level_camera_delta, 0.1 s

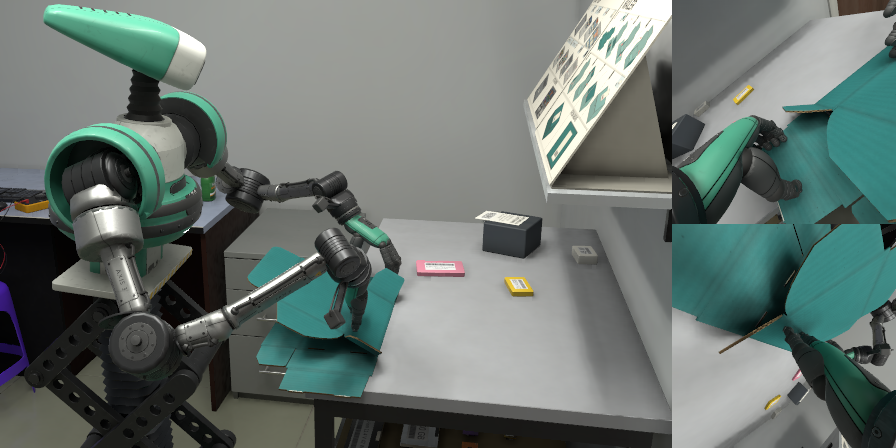R 105 556 1245, 83 46 31, -52 48 70, 30, tips 56 104 74, 19 144 96, 6 154 102, -17 145 97, -40 121 88. L 73 618 1546, -2 99 -13, -93 3 36, 62, tips 15 -8 124, 21 -85 125, 4 -86 125, -12 -86 121, -28 -88 109. Base. Camera 636, 0 30 95, 100 1 0

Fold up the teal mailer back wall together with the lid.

R503512501495501495501t500500500i528496499m501504494r500500500l500502498 L500511500500500500502t504501500i500500500m500499500r500500500l500500500 B500500500
